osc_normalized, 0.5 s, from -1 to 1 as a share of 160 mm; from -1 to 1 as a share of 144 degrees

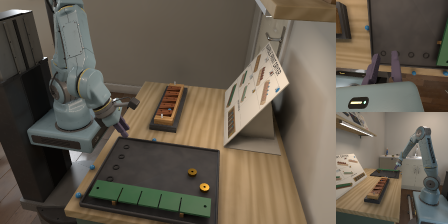R 406 -267 99, 47 12 -87, 23 -97 -1, 27. Base. Camera 654 -872 575, -16 84 -53, 98 20 2

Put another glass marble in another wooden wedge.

[-0.299, -0.797, -0.008, 0.000, -0.006, -0.052, 0.25, 0.000, 0.000, 0.000]
